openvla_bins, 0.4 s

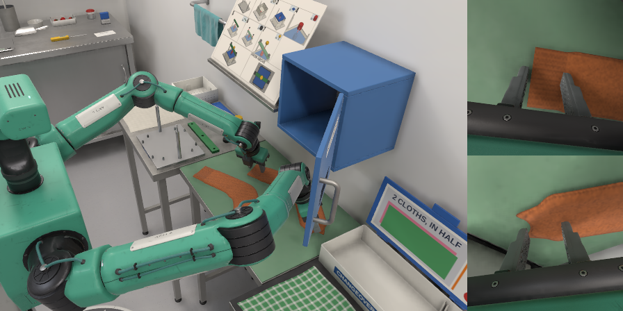R 254 211 1222, 40 74 55, -4 -58 81, 42. L 85 43 1458, 21 53 82, 86 30 -41, 42. Base. Camera 1760, 0 -81 -58

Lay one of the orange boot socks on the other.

128 134 132 128 128 128 97 128 134 132 128 128 128 97 128 128 128
